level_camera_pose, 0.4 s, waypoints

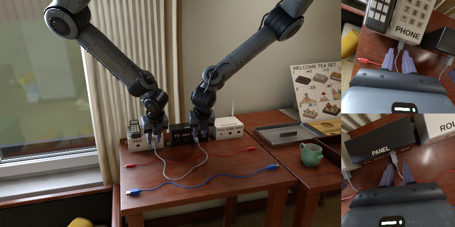R 101 469 895, -3 90 44, 100 0 6, 26. L -89 469 859, -13 92 38, 94 0 34, 26. Base. Camera 545, -2 39 92, 100 4 0
R525617474497590544600500506026 L478617465487592538594500534026 B500500500

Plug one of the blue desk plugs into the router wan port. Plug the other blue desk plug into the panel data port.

R535613465510590542597500476026 L478613453475591532580501560026
